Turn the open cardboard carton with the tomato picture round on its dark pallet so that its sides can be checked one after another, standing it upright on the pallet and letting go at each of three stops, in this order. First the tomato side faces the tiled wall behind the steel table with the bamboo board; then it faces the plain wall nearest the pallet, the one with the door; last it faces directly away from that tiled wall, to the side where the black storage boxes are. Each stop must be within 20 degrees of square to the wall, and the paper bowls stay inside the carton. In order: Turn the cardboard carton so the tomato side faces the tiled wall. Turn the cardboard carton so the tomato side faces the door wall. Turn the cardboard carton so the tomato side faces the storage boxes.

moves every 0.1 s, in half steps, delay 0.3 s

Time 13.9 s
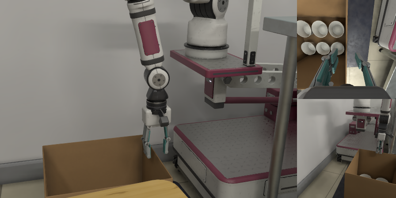C519 R511639522500600500595500530050e496491526

R500502500498500500470
R500498500
R500496500
hold
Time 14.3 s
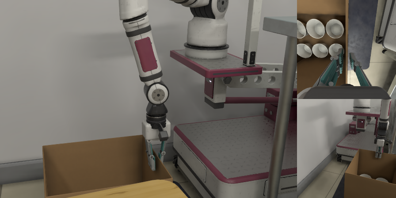C519 R511649522500600500595500530010e493502525

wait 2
R497496512500494500500
R492496527500486500500
R489496539500476500500
R484496547500470500500
R478496552500466500500
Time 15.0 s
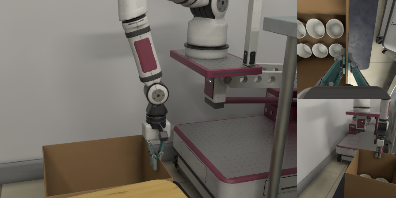C519 R510649523500600499595500531004e492502526

R474496554500464500500
R470496553500464502500
R468496549500464502500
R462496547500464500500
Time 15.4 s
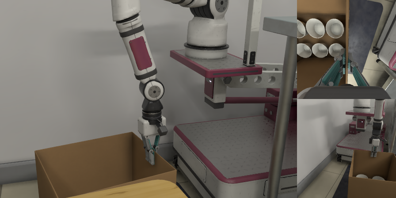C519 R507649532501600500586499551004e486502532

R461496543500466500500
R457496540500464500500
R455496534500464502500
R452496530498464502500
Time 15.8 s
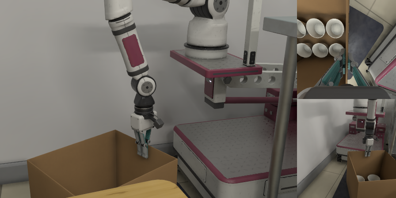C519 R499649543501600500569500573004e480502539

R450496526498464502500
R450496522500464500500
R447496516500464500500
R447496512500464502500
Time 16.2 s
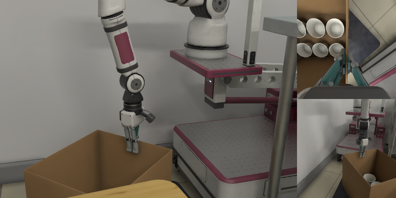C519 R489649551501600500546500589004e476501546

R445496509500464502500
R442496505498464502500
R442496501498464502500
R444496497500464502500
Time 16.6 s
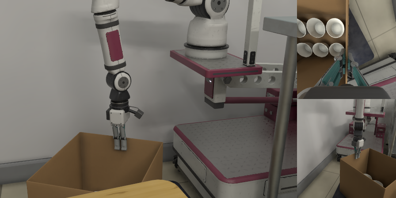C519 R478649555502600500520499598004e473500552

R447496492500464502500
R453496490498468502500
R461496491498474502500
R471496492498480502500
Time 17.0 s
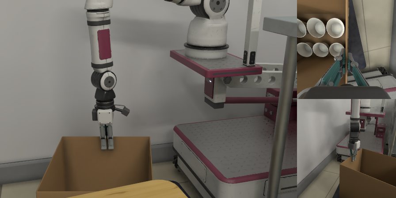C519 R465649556502600501492499600004e471500557

R481496494498486502540
R492496497498494502540
R498496500500498502540
hold
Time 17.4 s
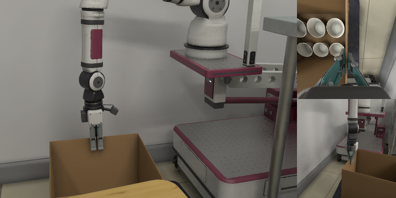C519 R456649554502600501472500596004e469501561

hold
hold
hold
R504464502500510500500
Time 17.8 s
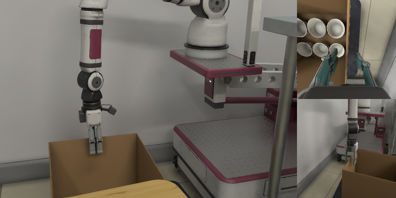C519 R455649553501600501469499595050e469501561

R508430501500520500500
R514420503500528502500
R520434504500534500500
R524454502500536500500
